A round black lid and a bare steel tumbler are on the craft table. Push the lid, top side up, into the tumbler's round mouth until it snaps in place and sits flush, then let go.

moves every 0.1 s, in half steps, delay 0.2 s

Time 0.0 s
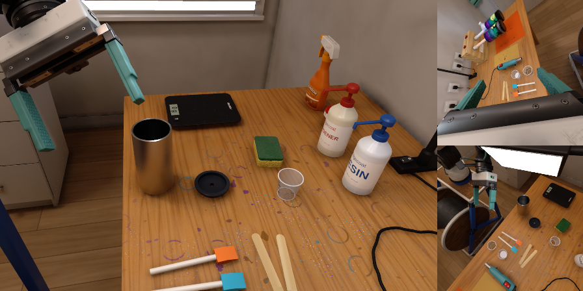C539 R466556323549561438414544474110

hold
R506512509501496504500
R514528525502490508500
R526546543503484512500
R540562556504478518500
R550572564505472521500
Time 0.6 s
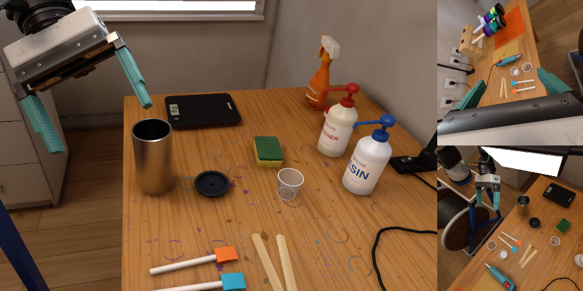C539 R468561327550564441413540470110

R550574566505472521500
R553574568505472521500
R557576567505470521500
R556574565505470521500
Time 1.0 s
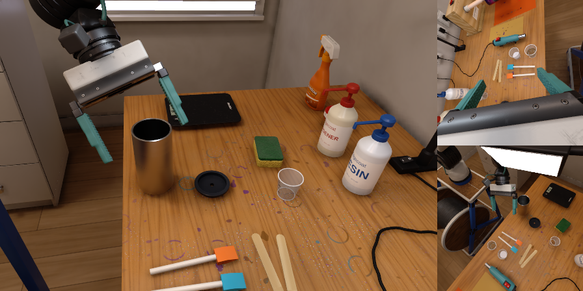C539 R479577342549573453416528454110

R556574563505472521500
R556574563505472521500
R554572564505470521500
R550572564505470523500
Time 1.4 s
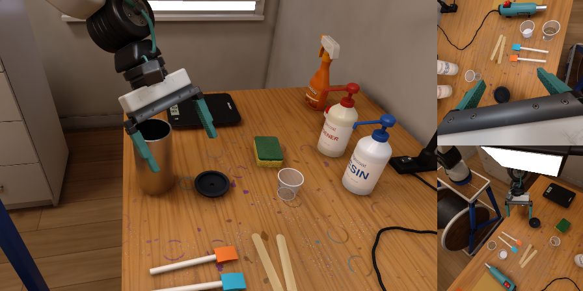C539 R492594356545583466424515437110

R545570563507470523500
R537568561507470521500
R528564557505470521500
R509562549505472521500
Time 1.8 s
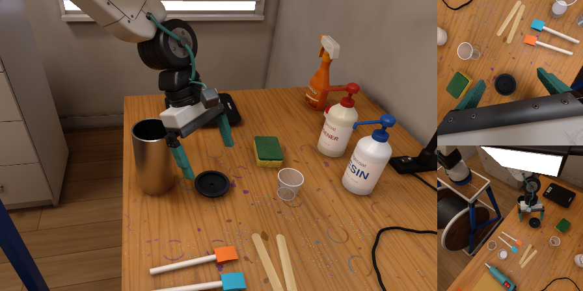C539 R503610370536591479438506421110

R491562541505474519500
R485552526503480514500
R488540511502490508500
R492524502
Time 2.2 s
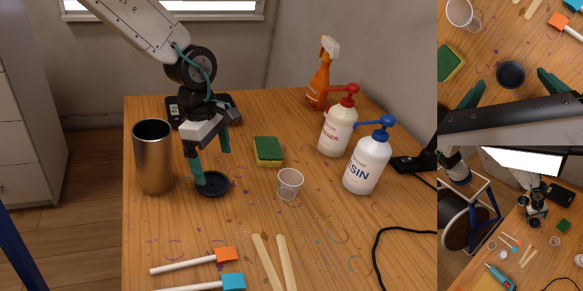C539 R504624381524596488455500411110

hold
R500500500
hold
R500500500
hold
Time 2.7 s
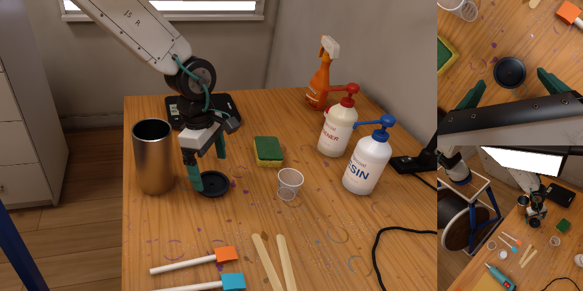C539 R503629381522597489458500409110

hold
R504518501500500500494
R506536501
R504542501
R502534500
R500524500500500500488
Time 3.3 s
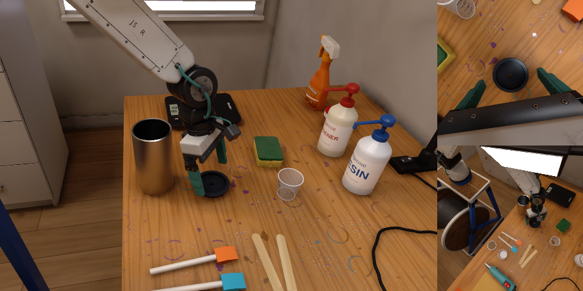C539 R504634382522597489458500409104

R500512500
R500504500
hold
R500500500500500500482
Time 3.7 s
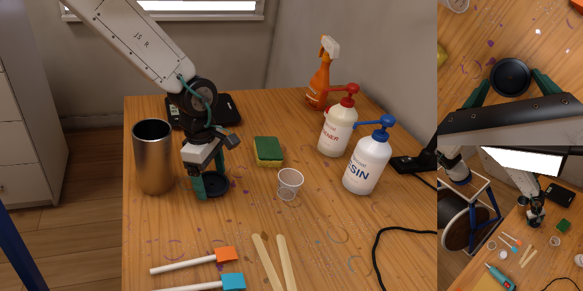C539 R504638382522597489458500409092

hold
hold
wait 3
R502476501500496500500
R505450503500494500500
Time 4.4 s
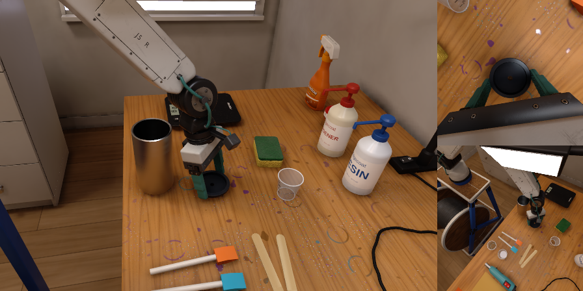C539 R504638382522597489458500409082

R512424507502492500500
R515408511500490500500
R511396514500488500500
R501396514500488500500
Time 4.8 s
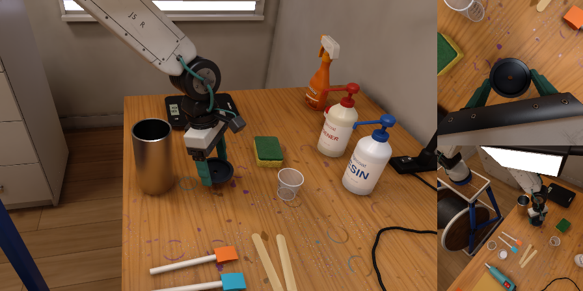C539 R506623383523597491463500407082

R484398512500488500500
R464404512500488500500
R440420508500488502500
R419438504500488502500
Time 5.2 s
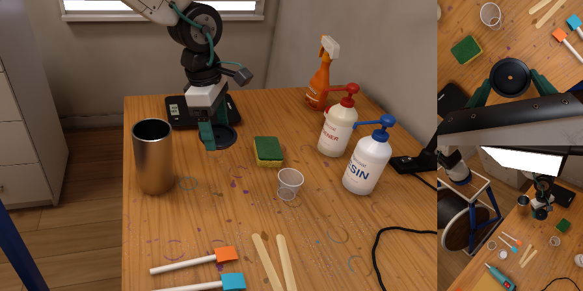C539 R504603386524597493472500404082

R404458502500490500500
R398478501500494500500
R402492500500496502500
R414500499
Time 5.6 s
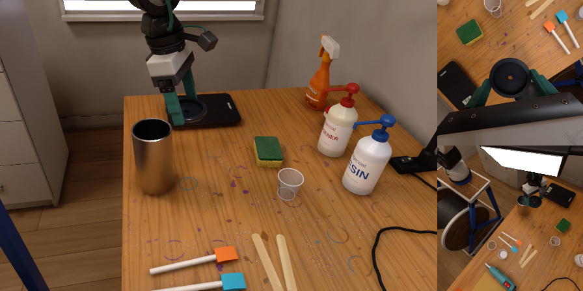C539 R482590387525597495480501402082

R436504500
R461506501498500500500
R484504500
R494502501
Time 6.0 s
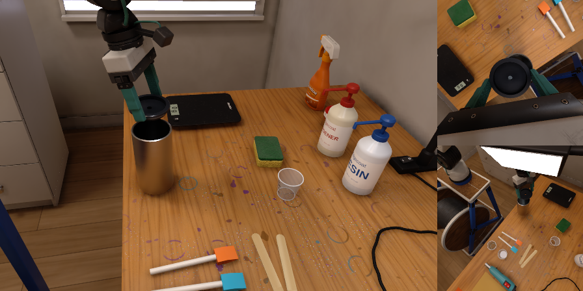C539 R468591387524597496481500402082

R498500500
hold
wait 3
R513502485
R522508472
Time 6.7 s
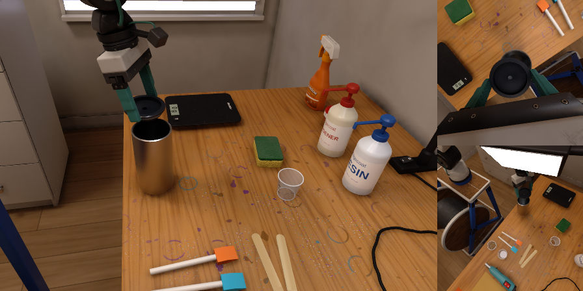C539 R467591387524597495481500402082

R517522476
R507534488
R503532495
R501526498
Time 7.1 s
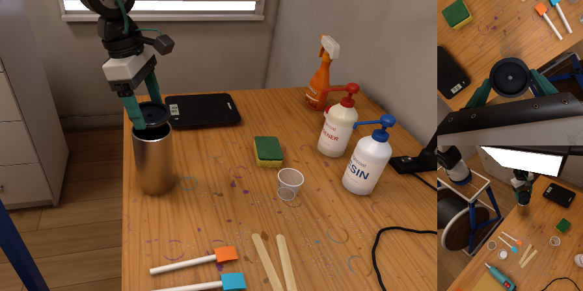C539 R470595383524597495481500402082

R500518500
R500512500500500500512
hold
hold
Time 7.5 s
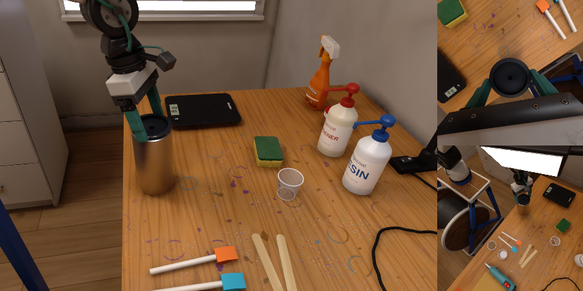C539 R471600383524597495481500402082

R500500500
hold
hold
R504486499
R510476498500500500477
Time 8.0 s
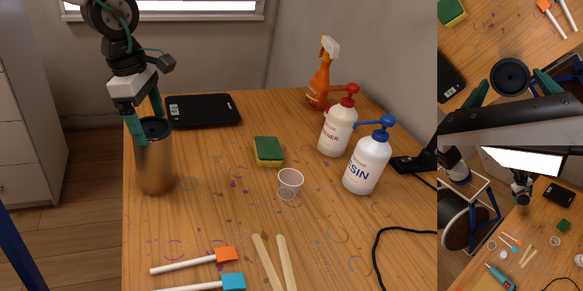C539 R471600383524597495481500402094

R510482498
R506494499
hold
R502500500
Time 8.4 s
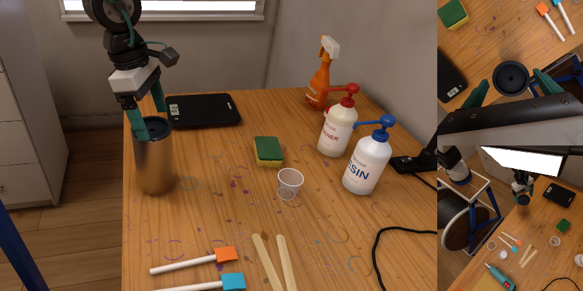C539 R472597382524597495481500402094

R502500500500500500497
R500500500
hold
hold
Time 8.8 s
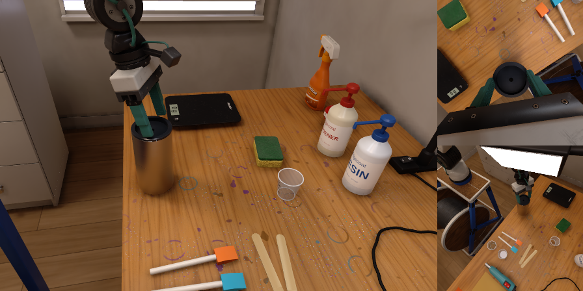C539 R473597382524597495481500402068

hold
R500508500
R500516500
R500520500
R500526500
R500534500
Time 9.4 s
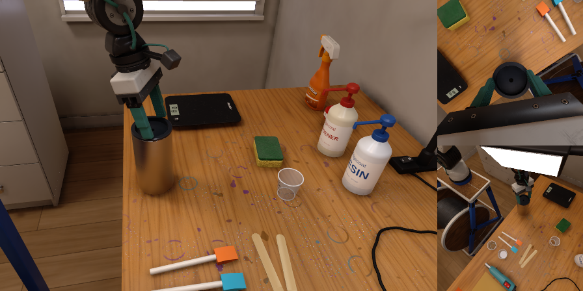C539 R473598382524597495481500402068

R500540500
R500542500
hold
hold
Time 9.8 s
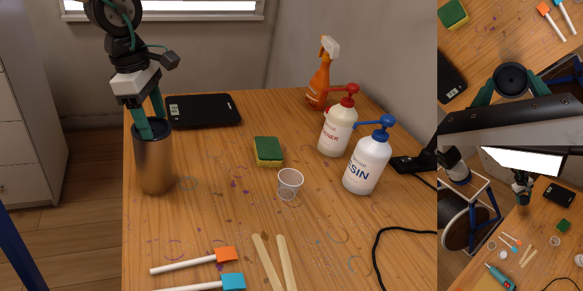C539 R473599382525597495481500402068

R500518500
R496494501500500502540
R480462503500500500540
R461436507500500498540
R443436511500500500540
R437450511500500500537
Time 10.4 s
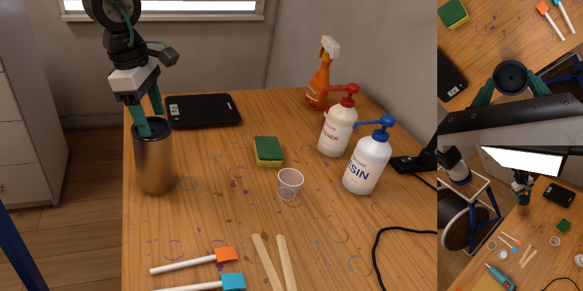C539 R471595383524597495481500402068

R445464509
R461476507
R481488505500500502500
hold
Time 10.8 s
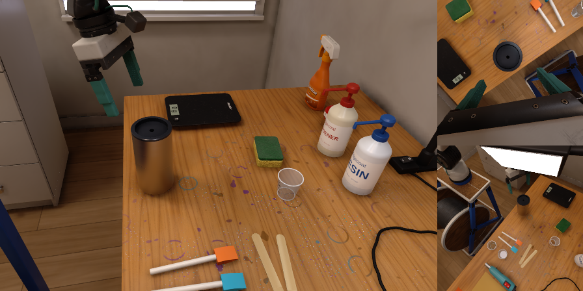C539 R458584385525597495481500402108

hold
hold
hold
hold
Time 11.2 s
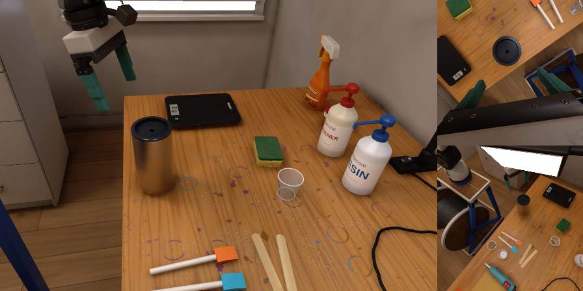C539 R456582385524597495481500402110

hold
hold
hold
hold
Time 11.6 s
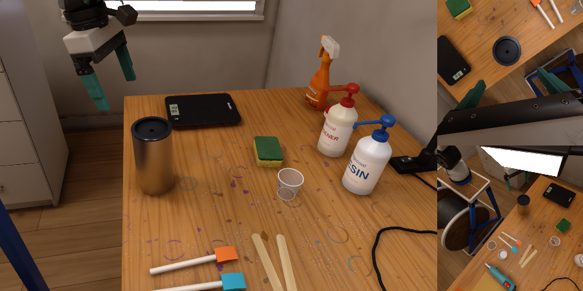C539 R456582385524597495481500402110

hold
hold
hold
hold
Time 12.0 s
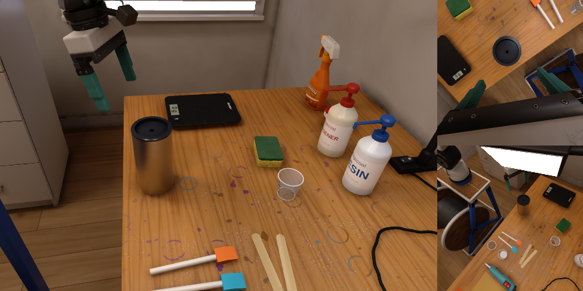C539 R456582385524597495481500402110

done
